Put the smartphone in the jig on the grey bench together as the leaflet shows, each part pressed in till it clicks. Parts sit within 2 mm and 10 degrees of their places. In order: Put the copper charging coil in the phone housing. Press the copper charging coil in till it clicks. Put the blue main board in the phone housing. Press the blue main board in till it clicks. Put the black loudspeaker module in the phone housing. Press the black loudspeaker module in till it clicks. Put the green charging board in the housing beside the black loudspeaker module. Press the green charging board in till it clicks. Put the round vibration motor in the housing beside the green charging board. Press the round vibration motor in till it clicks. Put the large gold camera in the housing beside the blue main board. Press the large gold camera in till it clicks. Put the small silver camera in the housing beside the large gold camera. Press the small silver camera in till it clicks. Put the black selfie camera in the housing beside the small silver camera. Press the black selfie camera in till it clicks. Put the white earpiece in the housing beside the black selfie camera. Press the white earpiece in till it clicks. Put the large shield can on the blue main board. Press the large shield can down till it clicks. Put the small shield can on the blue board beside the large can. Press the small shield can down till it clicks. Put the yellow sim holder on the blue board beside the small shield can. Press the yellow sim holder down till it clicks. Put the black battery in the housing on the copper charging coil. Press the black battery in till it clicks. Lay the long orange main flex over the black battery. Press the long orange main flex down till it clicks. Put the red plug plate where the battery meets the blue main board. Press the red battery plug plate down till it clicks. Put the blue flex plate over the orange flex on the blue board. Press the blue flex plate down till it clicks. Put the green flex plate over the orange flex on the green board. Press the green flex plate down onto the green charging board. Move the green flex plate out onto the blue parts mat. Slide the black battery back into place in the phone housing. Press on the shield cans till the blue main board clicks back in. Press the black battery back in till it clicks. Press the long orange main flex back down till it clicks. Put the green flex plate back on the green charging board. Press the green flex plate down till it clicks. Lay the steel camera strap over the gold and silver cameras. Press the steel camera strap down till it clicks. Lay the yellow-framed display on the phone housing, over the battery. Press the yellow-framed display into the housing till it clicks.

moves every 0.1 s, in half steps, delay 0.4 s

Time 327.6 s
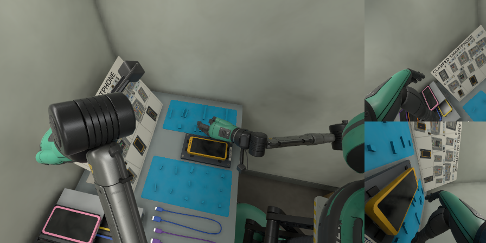C557 R533680355496572570403481513096t515488623i524605625m507606626r490540566l478539560e643656331 L457595288501600499593499464096t515512623i521394624m504394625r487393622l472396602e505595215

R517442525476502506500
R512460516483500505500
R505478509490500504500
R501492504
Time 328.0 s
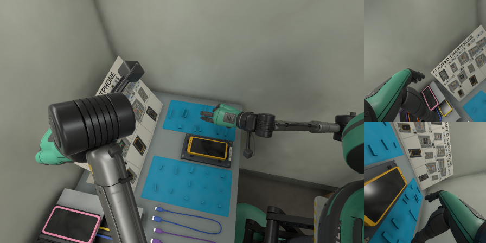C557 R536669360494582556404480518096t515488623i524605625m507606626r490540566l478539560e645651336 L457595288501600499593499464096t515512623i521394624m504394625r487393622l472396602e505595215

hold
hold
hold
hold
